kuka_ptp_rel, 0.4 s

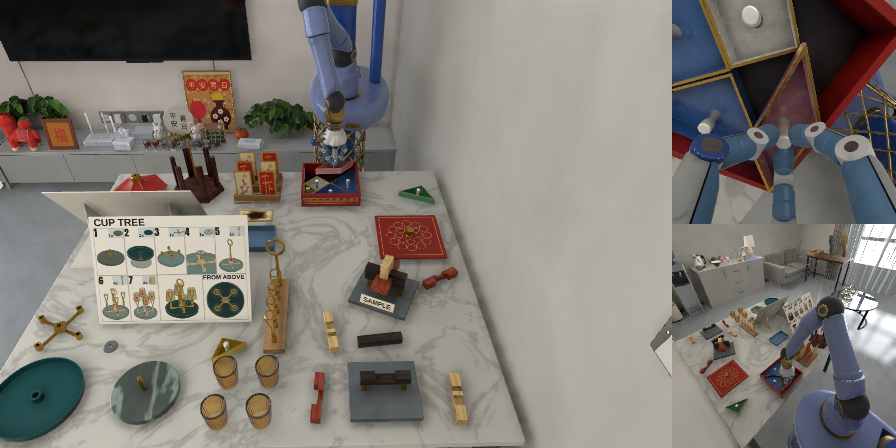R joints 32 39 29 130 132 -24 36, 392 -40 85, -3 1 -100, -100 -1 3, 9, tips 0 -13 146, 11 7 146, -9 5 146. Torso joints 584. Base. Camera 1887 -84 1027, -76 3 -64, 3 100 0

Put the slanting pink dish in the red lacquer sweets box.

PTP_REL {A1 -0.64, A2 0.07, A3 -0.56, A4 0.11, A5 -0.46, A6 0.27, A7 0.67}
GRIP(0.0)
